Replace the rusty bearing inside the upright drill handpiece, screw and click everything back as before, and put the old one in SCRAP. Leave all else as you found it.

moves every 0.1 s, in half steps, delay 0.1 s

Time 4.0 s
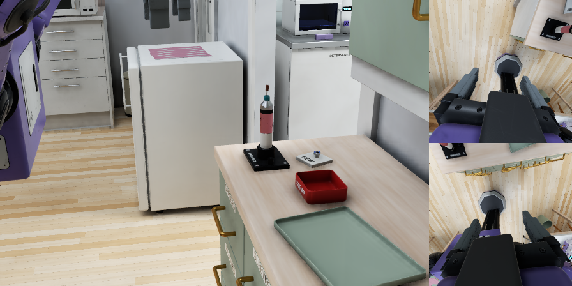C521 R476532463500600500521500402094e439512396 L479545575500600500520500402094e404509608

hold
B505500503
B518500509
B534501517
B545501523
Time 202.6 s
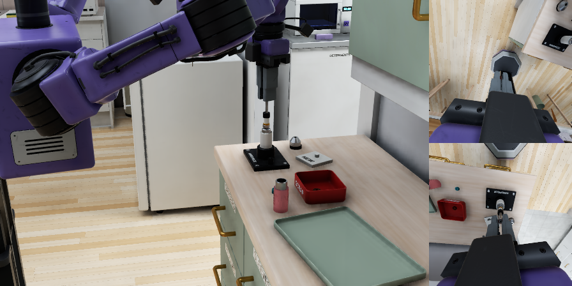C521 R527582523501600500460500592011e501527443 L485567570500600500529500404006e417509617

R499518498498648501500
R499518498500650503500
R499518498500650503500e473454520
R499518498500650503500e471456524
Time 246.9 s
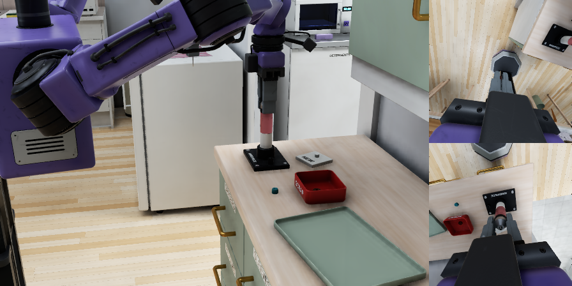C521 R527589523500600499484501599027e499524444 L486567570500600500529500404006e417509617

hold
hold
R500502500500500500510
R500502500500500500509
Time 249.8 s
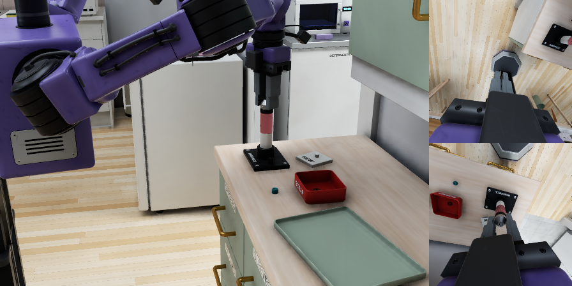C521 R527586523501600500452500588026e501527443 L485567570500600500529500404006e417508617

R500504500501650502500
R498504501500650500500e472454519
R498504501500650500500
R498504501500650500500
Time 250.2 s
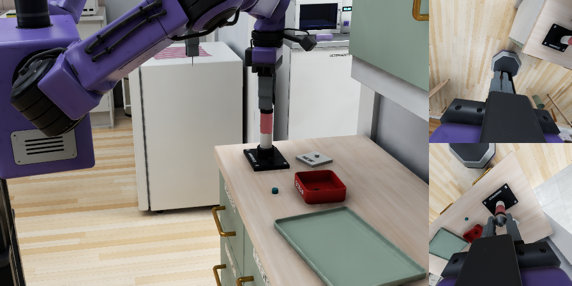C521 R527586523500600500539500592026e496518446 L485567570500600500529500404006e417509617

R498504501500650500500
R498504501500650500500e461456535
R498504501500650500500
R498504501500648500500
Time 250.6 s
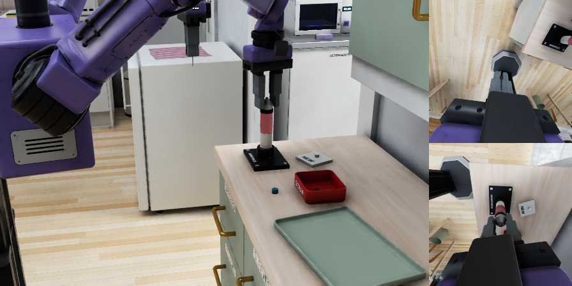C521 R527586523500600500596500528026e489509451 L485567569500600500529500404006e417509617

R498504501500648500500
R498504501500650500500
R500504500500650500500e455472549
R500504500500650500500
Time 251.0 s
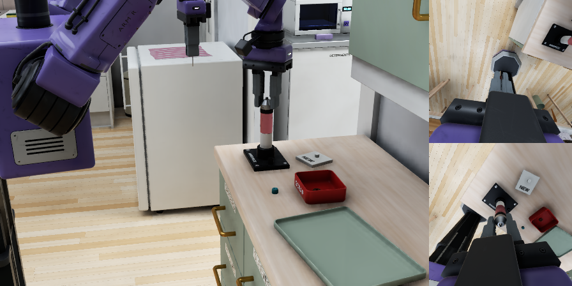C521 R527586523500600500582500443026e481503459 L485567569500600500529500404006e417509617

R500504500500648500500
R500504500500648500500
R500504500500650500500
R500504500500624500500
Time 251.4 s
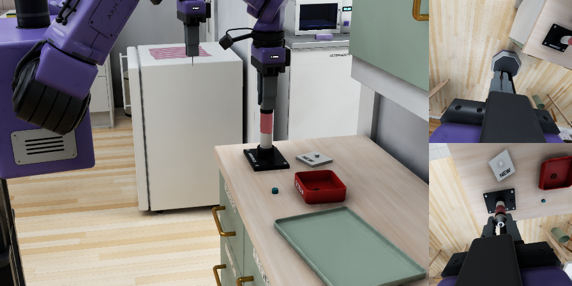C521 R527586523500600500508500400026e473499468 L485567570500600500529500404006e417509617

R500504500500576500500
hold
hold
hold
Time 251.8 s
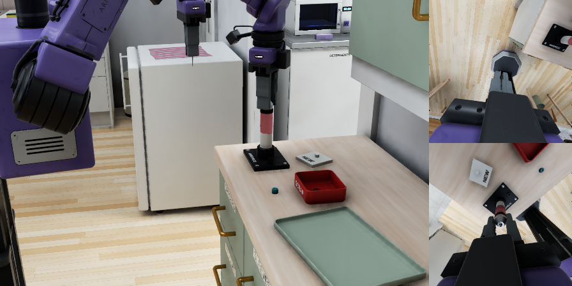C521 R527586523500600500454500411026e468498474 L485567570500600500529500404006e417509617

hold
R500500500
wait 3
R500502500500452500510
R500502500500404500508
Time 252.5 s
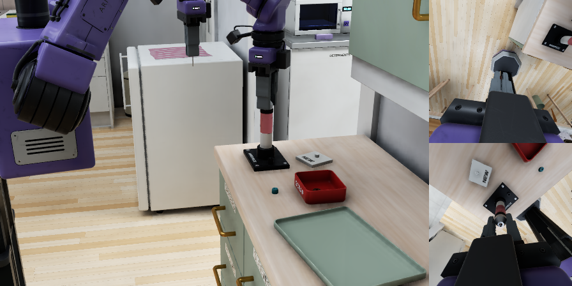C521 R527586523500600500455500411026e468498474 L485567570500600500529500404006e417509617

R500502500500370500500
R502500499500360500500
R500500500500358500500
R500500500500358500500e549522445
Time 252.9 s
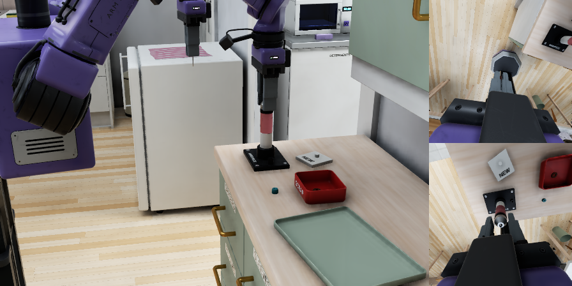C521 R527587523500600500527500404034e473499467 L486567570500600500529500404006e417509617

R498500501500358500500
R500500500500358500500
R500498500500358500500
R500498500500358500500
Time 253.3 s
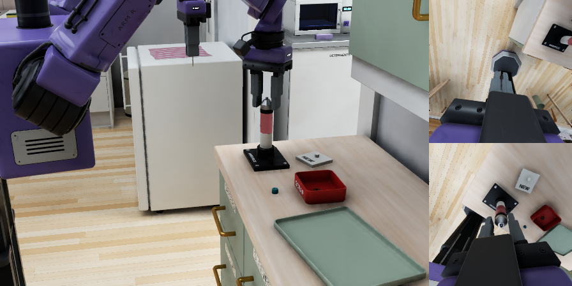C521 R527587523500600500591500458034e481503459 L486567570500600500529500404006e417509617

R500498500500356500500e545540456
R500500500500356500500
R502500499500358500500
R502500499500358500500
